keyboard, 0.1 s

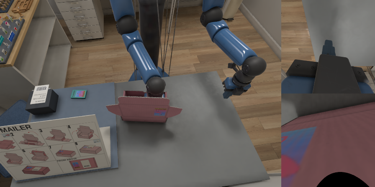R 49 728 331, 0 100 0, -100 0 5, 79. L 422 671 375, 0 100 0, -100 0 7, 0. Base. Camera 761, -2 86 50, 100 2 0

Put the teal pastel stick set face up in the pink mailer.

R> r5 z5
